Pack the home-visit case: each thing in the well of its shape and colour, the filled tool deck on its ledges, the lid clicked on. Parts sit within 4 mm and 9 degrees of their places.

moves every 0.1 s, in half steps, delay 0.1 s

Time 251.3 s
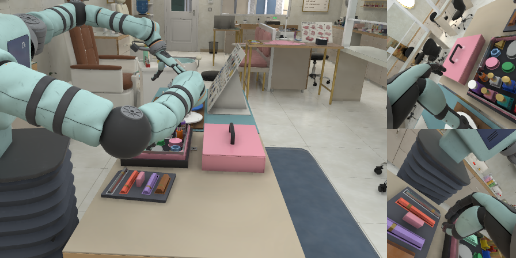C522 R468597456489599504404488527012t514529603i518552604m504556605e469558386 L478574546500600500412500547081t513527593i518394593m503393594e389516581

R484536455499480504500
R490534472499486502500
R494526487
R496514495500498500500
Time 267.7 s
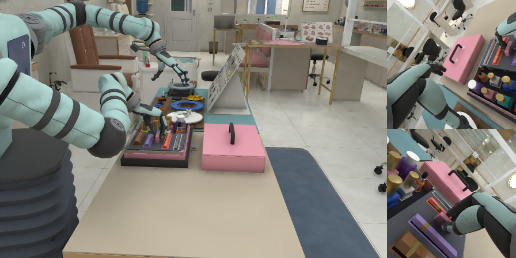C522 R472604498517598503599483500007t513530606i518550607m502549607e450576423 L478574546500600500412500547081t513526593i518395594m503394595e390516581

Ri500502500m500502500 Lt500492505i500512507m500512507
Rt500499500i500503500m500503500 Lt500495503i500512506m500512504
Rt500498500i500503500m500503500 Lt500496502i500513504m500512502
Rt500493499i500506499m501506499 Lt500495502i500510502m500510501
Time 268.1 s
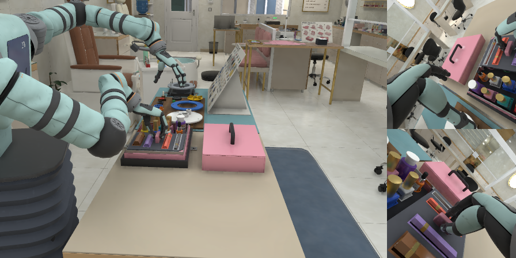C522 R472604498517598503599483500012t513528606i518552607m502551607e450576423 L478574546500600500412500547081t513516601i518409603m503410604e390516581

Rt500495498i499504498m501504498 Lt500494503i500509501m500512501
Rt500497499i499502499m501502498 Lt500491503i500511500m500513500
Ri500499499 Lt500490502i500512500m500512500
Rt500501500 Lt500491501i500511500m500512500
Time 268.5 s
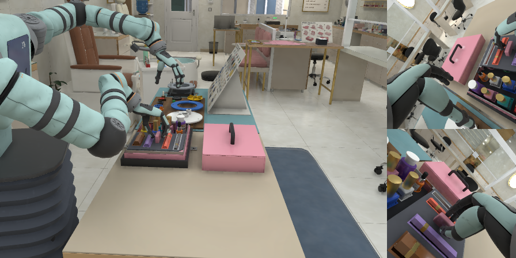C522 R472604498517598503599483500021t513523604i518557606m503556606e450576423 L478574546500600500412500547072t513509604i518423606m503425605e390516581

Rt500501500 Lt500489500i500511500m500512500
Lt500489500i500512500m500510500
Rm500499500 Lt500489500i500505500m500505500
Lt500489500i500505500m500503500
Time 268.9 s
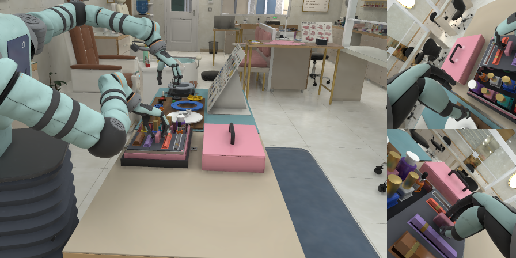C522 R472604498517598503599483500020t513523605i518555605m503556605e450576423 L478574546500600500412500547044t513496605i518438606m504439605e390516581

Lt500489500
Lt500493500i500502500
Lt500497499i500504499m500502499
Lt500498500i500500499m500501500
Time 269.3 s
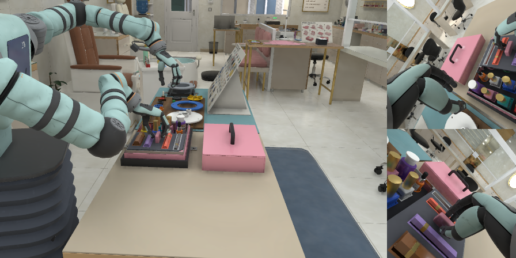C522 R472604498517598503599483500019t513523605i518555605m503555605e450576423 L478574546500600500412500547029t513483605i517442606m504442605e390516581

Lt500498500i500501500
Lt500494499i500502500m500501500
Lt500498500i500499500m500499500
Lt500499500m500499500
hold
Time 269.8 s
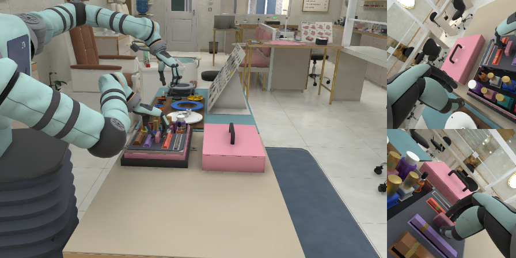C522 R472604498517598503599483500019t513523605i518555605m503555605e450576423 L478574546500600500412500547022t513479604i517445605m504443605e390516581

L504490493500498500500
L516480483500496500500
R497490497e507490502 L533476469500492500500
R499476496e514480504 L548482459500488500500
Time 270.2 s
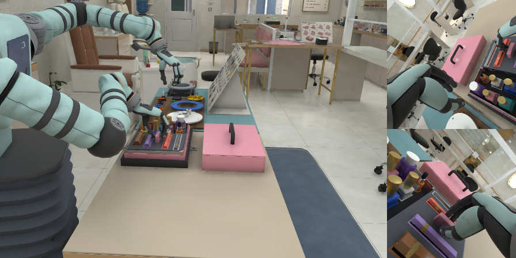C522 R471604498517598503599483500019t513523605i518555605m503555605e450576423 L479572545499600500411500546024t513480604i518443605m504442605e391516580

R502460493500498500500e515478502 L561490446500486500500
R503444489500496500500e512484498 L572496439499484498500
R511434474499492502500e518490484 L575500436501482498500
R520430454499484504500e534484461 L574502434501480498500e586504452
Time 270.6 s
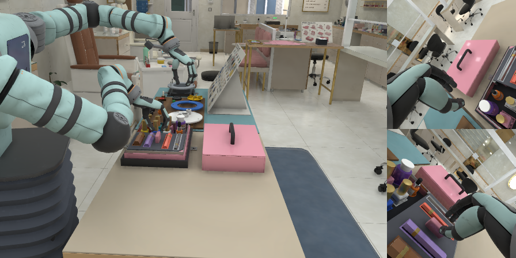C522 R472596497517598504598483501019t513523605i518555605m503555605e453573423 L493570534499600499407499537025t513480604i518443605m504442605e406517575

R529432437499476502500e557460431 L576508433501482498500
R535438423499472504500e561450409 L576512433501482498500
R541448415497470505500 L574520434501482498500
R543456412495468506500 L571528437501482498500
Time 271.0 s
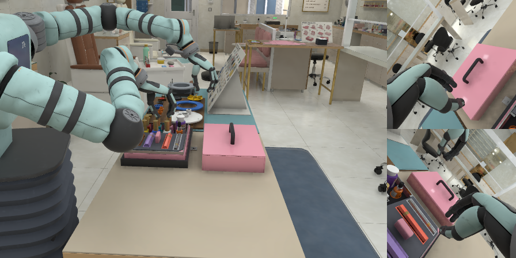C522 R478582485513599506597486518019t513524605i518555605m503555605e463566408 L510572520499600500403499523025t513479604i518443605m504442605e424519563

R542464410495466506500 L566536443501482498500
R542472410495464506500 L562544448499484498500
R544478410495464506500 L550548456499488498500
R544484410495466506500 L535550469501492498500
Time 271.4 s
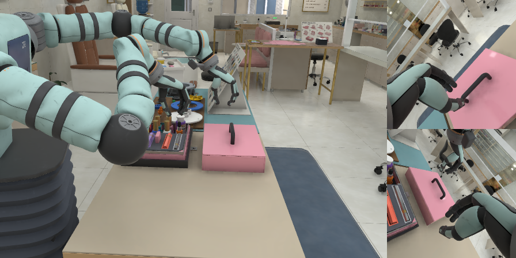C522 R488574466508599506590490543019t513524605i518555605m503555605e467561384 L525581508498600499401499510025t513479604i518443605m504442605e439525547

R544486410495466506500 L518540482501494496500
R545490412495466506500e471500423 L505522494
R543494414495466504500e471504438 L498508501
R540498417494466502500e474500447 L496502501
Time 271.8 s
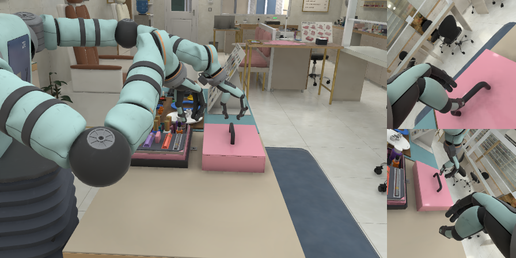C522 R498572445503600504576495565019t513524605i518555605m503555605e462560363 L531589503500600500400500506025t513479604i518443605m504442605e443530540

R536502425494470502500e480498460 L498502501500500500500
R531506435494476502500e484500474 L498502501
R524514453496482501500 L498504501
R513518473498488501500 L498504501
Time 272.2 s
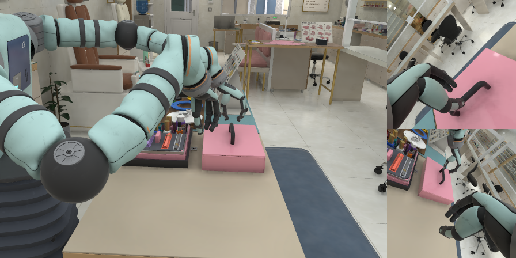C522 R506573429500600501559499581019t513524605i518555605m503555605e457560353 L531590503500600500400500506025t513479604i518443605m504442605e443531539

R503514489498494501500
R499504496 L496502501
hold
hold
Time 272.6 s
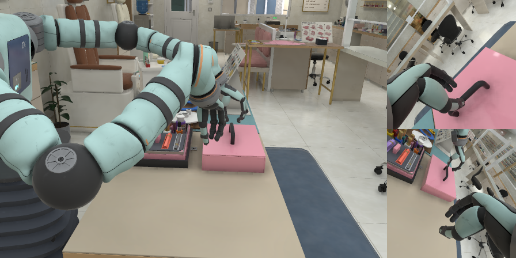C522 R509576424500600501554500584019t513524605i518555605m503555605e455561352 L531592503500600500400500506025t513479604i518443605m504442605e443532539

L498498501
hold
hold
hold
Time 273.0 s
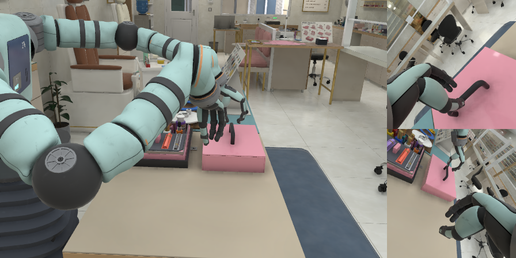C522 R509576424500600500555500584019t513524605i518555605m503555605e455561352 L531592503500600500400500506025t513479604i518443605m504442605e443532539

L496496501
R497496505 L494496502
hold
R497496503
hold
L496496501
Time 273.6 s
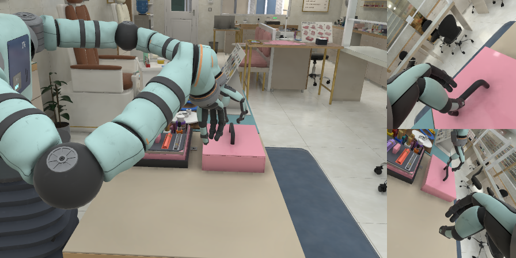C522 R508576425500600500555500584019t513524605i518555605m503555605e455561352 L531592503500600500400500506025t513479604i518443605m504442605e443532539

L496498501
L496506501
L496516501
L496524501
L496526501
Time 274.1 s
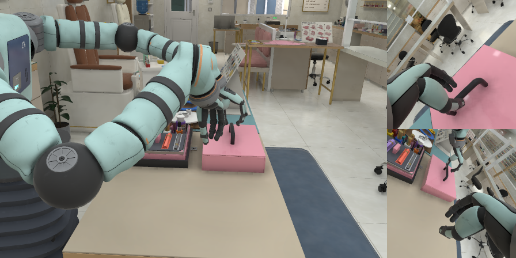C522 R508576425500600500555500584019t513524605i518555605m503555605e455561352 L531595503500600500400500506025t513479604i518443605m504442605e443533539

L498520501
L496514501
L496506499
hold
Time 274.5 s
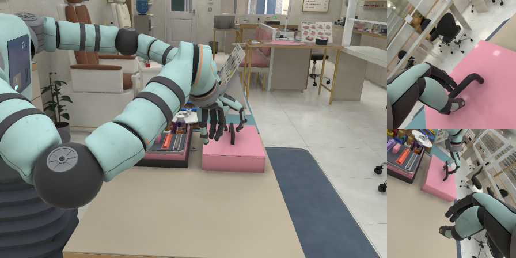C522 R509576425500600500555500584019t513524605i518555605m503555605e455561352 L531600503500600500400500506025t513479604i518443605m504442605e443536538

hold
hold
Lt500490500i501506500m500506501
Lt500491501
Lt500490500i500506500m500506501
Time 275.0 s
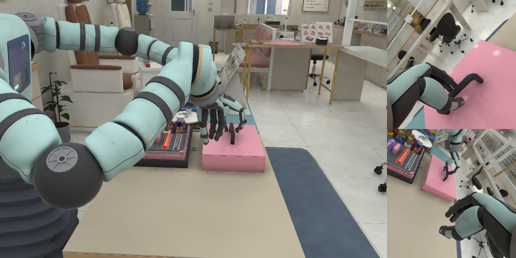C522 R508576425500600500555500584019t513524605i518555605m503555605e455561352 L531600503500600500400500506018t513475605i518445605m504445606e443537538

Lt501494500i500506500m500508499
Lt501494499i499506500
Lt501491498m500507498
Lt501488496i499506499m500509497
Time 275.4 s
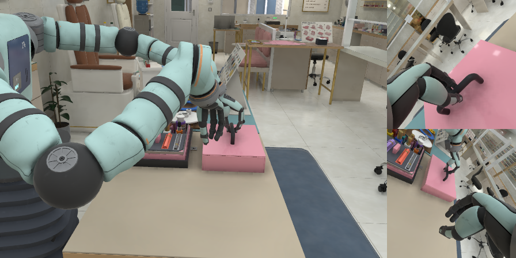C522 R509576425500600500555500584019t513524605i518555605m503555605e455561352 L531600503500600500400500506008t513471605i518450606m503450607e443537538

Lt500486496m500509497
Lt500485495i500506499
Lt500484495i501506499
Li501507499
hold
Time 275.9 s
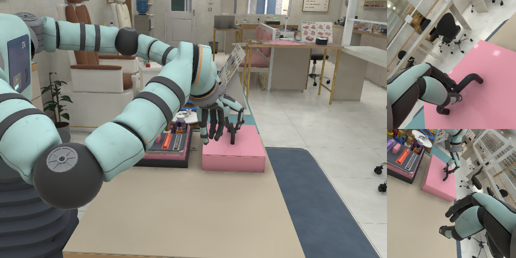C522 R508576425500600500555500584019t513524605i518555605m503555605e455561352 L531600503500600500400500506006t513469605i519451607m503451607e443537538

hold
L496488501
L496478501
L496466501e502478499
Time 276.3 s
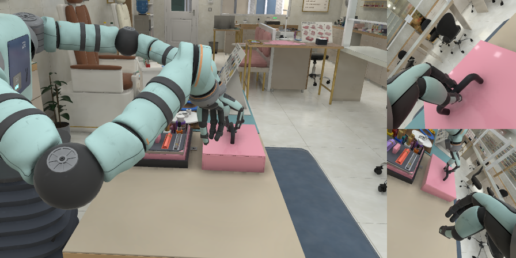C522 R509576425500600500555500584019t513524605i518555605m503555605e455561352 L531599503500600500400500506006t513469605i520451607m503451607e443536538

L492456500
L484446503
L476440503
L464436505501498502500
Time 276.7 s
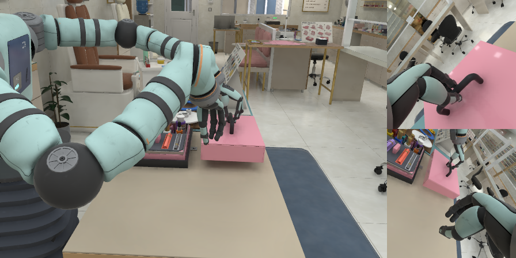C522 R509576425500600500555500584019t513524605i518555605m503555605e455561352 L529590504500600500400500506006t513469605i520451607m503451607e442530541

L452436506
L436438509501500502500
L422440511501502504500
L410448512
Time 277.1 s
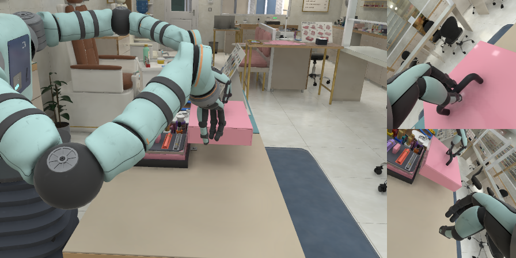C522 R509576425500600500555500584019t513524605i518555605m503555605e455561352 L518577505500600500400500505006t513469605i520451607m503451607e437521550

L403456510501500504500
L401468511502500506500e450460542
L402476513
L407486511500500506500
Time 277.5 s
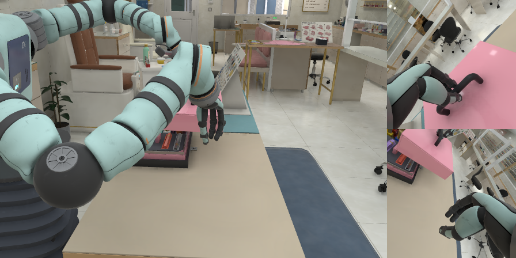C522 R508576425500600500554500584019t513524605i518555605m503555605e455561352 L497569507498600501400498506006t513469605i520451607m503451607e426512561

L415494511
L428506509501500504500
L437516506501500504500
L453522504501500504500
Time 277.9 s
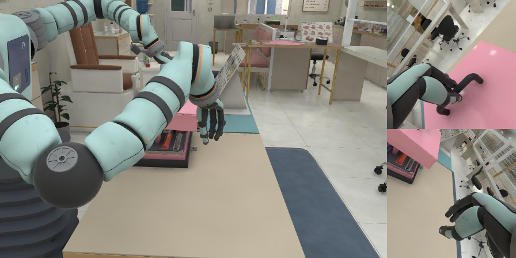C522 R508576425500600500555500584019t513524605i518555605m503555605e455561352 L480570510496600502400496506006t513469605i520451607m503451607e415509568

L468524503501500504500
L482524501
L492518500
L496508499
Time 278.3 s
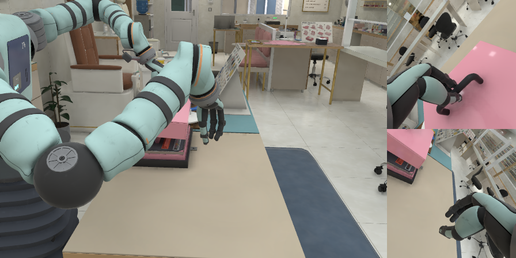C522 R508576425500600500555500584019t513524605i518555605m503555605e455561353 L474576510495600502400494506006t513469605i520451607m503451607e412511571

hold
hold
hold
hold
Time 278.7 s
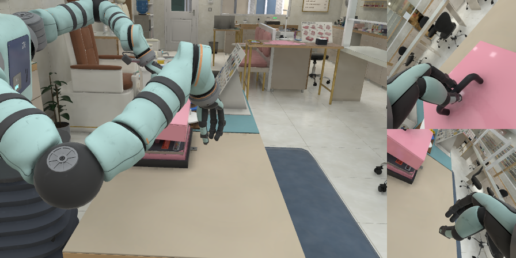C522 R508576425500600500555500584019t513524605i518555605m503555605e455561353 L474577510494600502400494506006t513469605i520451607m503451607e412512571

hold
L499496498
hold
hold
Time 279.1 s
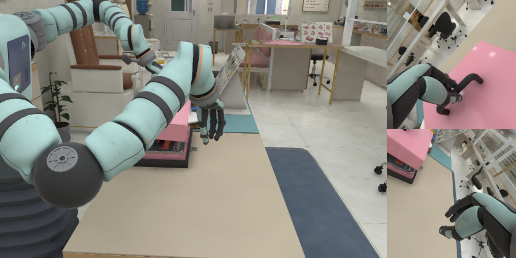C522 R508576425500600500555500584019t513524605i518555605m503555605e455561353 L474577510494600502400494506006t513469605i520451607m503451607e413512571

hold
L498500499
L498508501498500499500
L498516501
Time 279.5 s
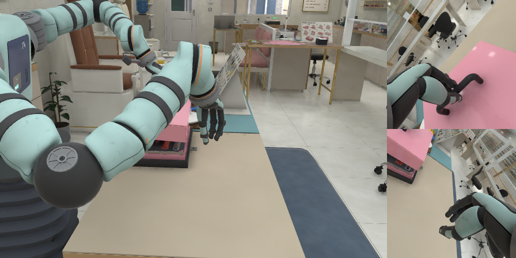C522 R508576425500600500555500584019t513524605i518555605m503555605e455561353 L474578510494600502400494506006t513469605i520451607m503451607e413512571

L498518499499502498500
L498520499
L498518499
L496514499
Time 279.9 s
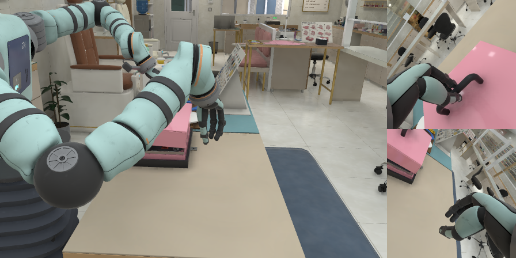C522 R508576425500600500555500584019t513524605i518555605m503555605e455561353 L474583510495600501400495506006t513469605i520451607m503451607e413515571

L496510501
L498508501
L498506499
L498504501
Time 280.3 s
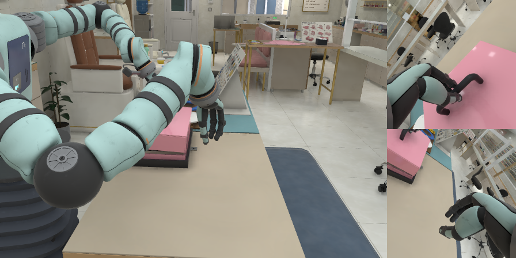C522 R508576425500600500555500584019t513524605i518555605m503555605e455561353 L474586510495600501400495507006t513469605i520451607m503451607e414518571

L496502501
L495500504
L491498505
L491498505498500499500
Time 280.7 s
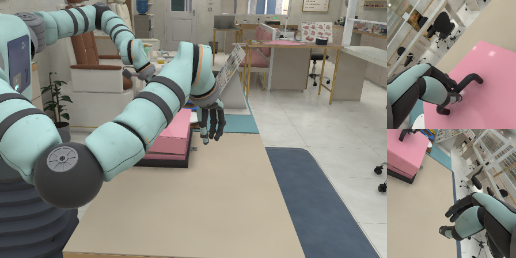C522 R509576425500600500555500584019t513524605i518555605m503555605e455561353 L474588511495600501400495507006t513469605i520451607m503451607e414518571

L493498504
L494500502497500497500
L494500500
L496500499499500496500
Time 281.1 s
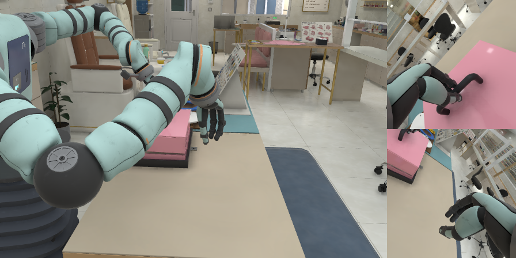C522 R508576425500600500555500584019t513524605i518555605m503555605e455561353 L473588511497600499400497507006t513469605i520451607m503451607e412519573

L496500499498500494500
L496500499
L498500499499500498500
hold
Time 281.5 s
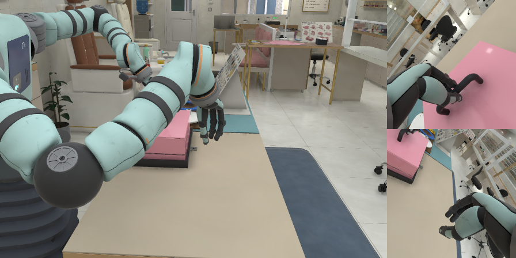C522 R508576425500600500555500584019t513524605i518555605m503555605e455561353 L472589511500600498400500507006t513469605i520451607m503451607e411521573

hold
hold
L498496499t499499499i500504499m500504498
Lt500499500i500501500m500501500
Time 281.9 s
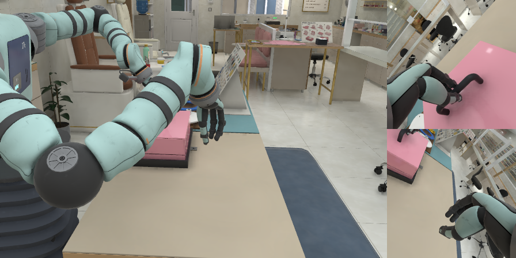C522 R508576425500600500555500584019t513524605i518555605m503555605e455561353 L473590511500600498400500507006t513469605i520451607m503451607e411521573

Lt500501500i500499500m500499500
Li500498500m500498500
Lt500501500i500497500m500497500
Lt500501499i500493500m500497499
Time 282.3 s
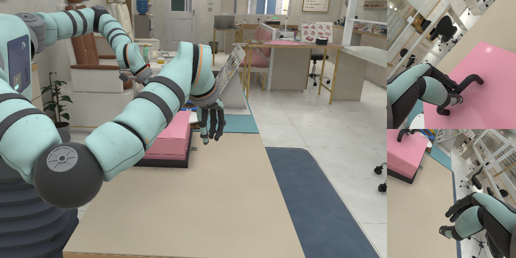C522 R508576425500600500555500584019t513524605i518555605m503555605e455561353 L473590511500600498400500507010t512472606i520450607m502450607e411521573

Lt500506499i500489499m501494499
Lt500510498i499486497m501492498
Lt500507499i498493497m501494499
Li499498498
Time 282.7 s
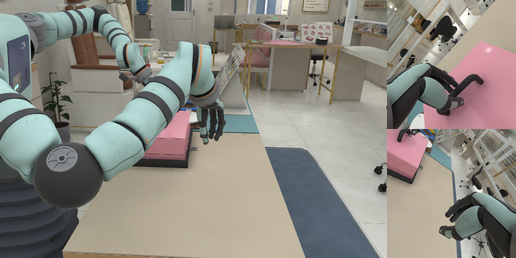C522 R508576425500600500555500584019t513524605i518555605m503555605e455561353 L472590511500600498400500507025t512479605i519440606m503443606e411521573

Lt501500500i499502500
Lt500499500
L498502501502498499500i500502500m500501500
L498510501504498499500
L498514501504498501500
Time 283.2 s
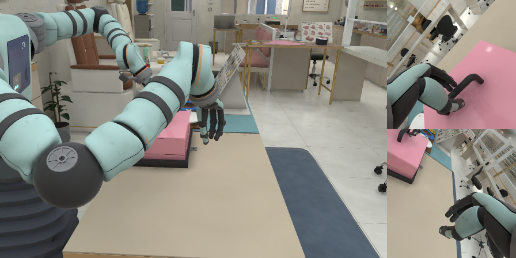C522 R508576425500600500555500584019t513524605i518555605m503555605e455561353 L473590511500600499400500506026t512480604i518441605m504441605e411521573

L498516499
L498516499
L498514501
L498512501e504506499
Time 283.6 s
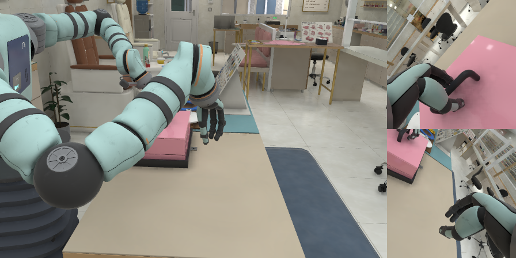C522 R508576425500600500555500584019t513524605i518555605m503555605e455561353 L473595511500600500400500505025t512480604i518442605m504442605e413524572

L498512499e507504496
L498516499m500499500
L498520501
L498522501
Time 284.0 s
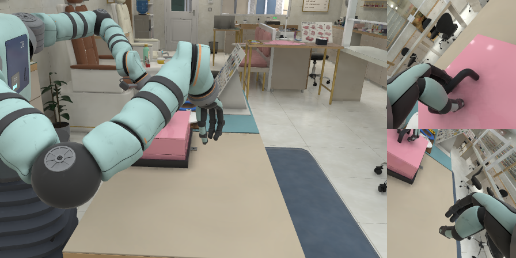C522 R508576425500600500555500584019t513524605i518555605m503555605e455561353 L473595511500600500400500505025t512480604i518442605m503442605e414524572

Li500499500
L498516501t501496500i500502500m500501500
L496508501t502491498i500505499m500503499
L496502501t502486497i500508498m500504499
L498494501t502488497
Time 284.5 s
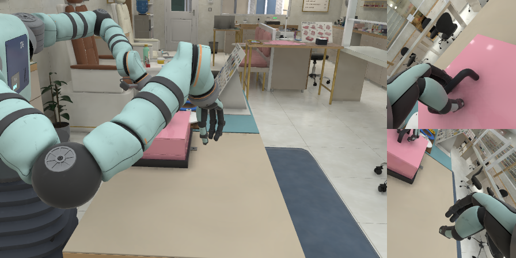C522 R508576425500600500555500584019t513524605i518555605m503555605e455561353 L473596511500600500400500505024t512479604i518442605m503443605e414524572

L496488499t500507502i500499501m500497501
Lt499511503i500494502
hold
hold
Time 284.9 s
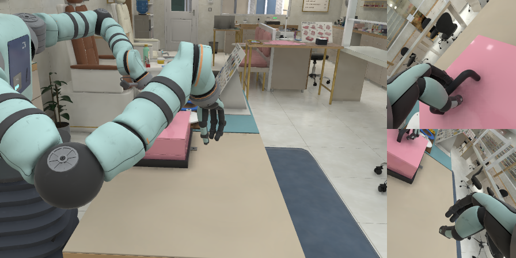C522 R509576425500600500555500584019t513524605i518555605m503555605e455561353 L473595511500600500400500505020t513476604i518444605m503443605e413523572

hold
Lt500493500i500505500m500505500
Lt500494500
Lt500494500i500505500m500505500
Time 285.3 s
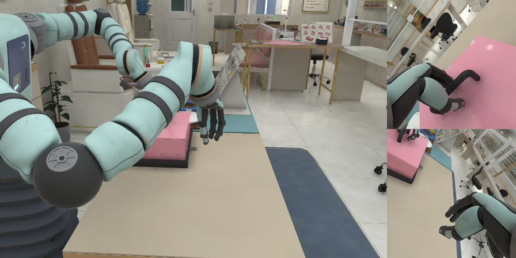C522 R509576425500600500555500584019t513524605i518555605m503555605e455561353 L473595511500600500400500505023t513478605i518442605m503443605e413523572

Lt500495500i500505500m500505500
L498496501t500495500i500505500m500505500
L498494501t500495500i500505500m500505500
Lt500495500i500505500m500505500
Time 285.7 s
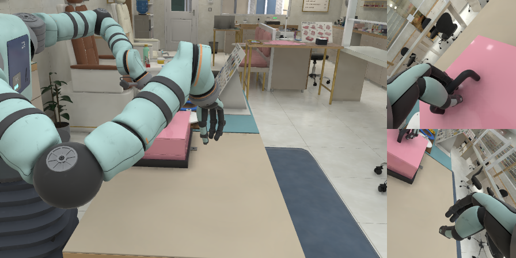C522 R508576425500600500555500584019t513524605i518555605m503555605e455561353 L473594511500600500400500505009t513471605i518449605m503449605e413523572

L498494499t500495500i500506500m500505500
L498492499t500495500i500506500m500505500
L498492501t500497499i500503499m500501500
L498492501t501487495i499508496m500503498
